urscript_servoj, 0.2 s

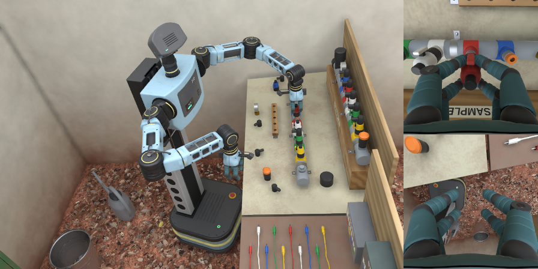R joints 100 68 -101 121 -88 86 -43, 406 -252 216, 0 0 -100, 12 -99 0, 35, tips 18 -25 131, 19 26 131, -19 25 131, -19 -25 131. L joints 77 48 -84 83 -98 85 142, 538 268 148, 0 -1 -100, -30 95 -1, 6, tips 20 11 129, 19 -12 130, -19 -8 129, -19 8 130. Torso joints 732. Base. Camera 902 -1130 1380, -42 61 -67, 89 40 -20
servoj([1.7403, 1.1790, -1.7689, 2.1180, -1.5369, 1.5013, -0.7576]) # right
rq_move(176) # right
set_thumb([0.018, -0.025, 0.131]) # right
set_index([0.019, 0.026, 0.131]) # right
set_middle([-0.019, 0.025, 0.131]) # right
set_ring([-0.019, -0.025, 0.131]) # right
servoj([1.3483, 0.8357, -1.4700, 1.4479, -1.7084, 1.4802, 2.4827]) # left
rq_move(240) # left
set_thumb([0.020, 0.011, 0.129]) # left
set_index([0.019, -0.012, 0.130]) # left
set_middle([-0.019, -0.008, 0.129]) # left
set_ring([-0.019, 0.008, 0.130]) # left
set_torso([0.732])
set_base([0.000, 0.000, 0.0000])

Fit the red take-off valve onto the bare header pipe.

set_thumb([0.018, -0.026, 0.131]) # right
servoj([1.3237, 0.8297, -1.4784, 1.4351, -1.7210, 1.4503, 2.4777]) # left
rq_move(255) # left
set_thumb([0.018, -0.006, 0.120]) # left
set_index([0.020, 0.016, 0.113]) # left
set_middle([-0.018, 0.015, 0.115]) # left
set_ring([-0.018, -0.016, 0.115]) # left
set_base([0.000, 0.000, -0.0001])
